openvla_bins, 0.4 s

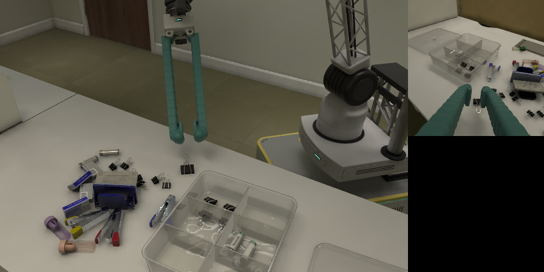R -37 -10 897, 9 96 -27, -100 9 -1, 23. Camera 592, 0 -82 -57

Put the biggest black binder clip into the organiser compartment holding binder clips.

128 133 130 129 111 130 30
